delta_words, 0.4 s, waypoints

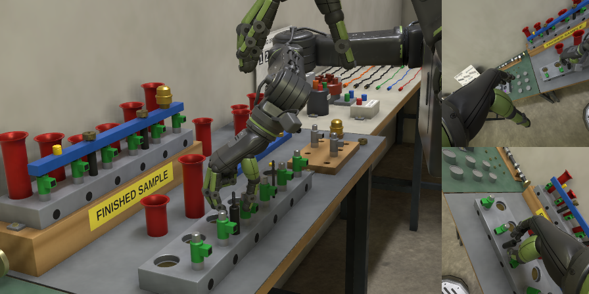R 6 425 980, 1 100 0, -99 1 -13, 27, tips 15 26 124, 23 68 126, 6 68 125, -10 42 63, -22 40 58. L 88 123 716, 0 100 0, 97 0 -24, 96, tips 15 12 123, 21 -106 124, 4 -106 125, -13 -107 122, -28 -104 102. Base. Camera 519, -1 30 95, 100 4 0

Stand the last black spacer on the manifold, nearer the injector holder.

R up 46 close 1t500500500i500501500m500501500r500498503l501499502 L right 0 B500500500
